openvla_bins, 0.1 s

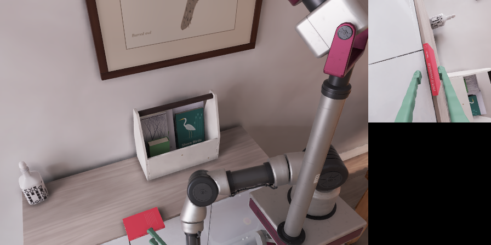R -131 470 1260, -64 -34 69, -8 -86 -50, 46. Camera 1178, 0 -77 -64

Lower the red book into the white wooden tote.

122 126 133 137 126 131 110
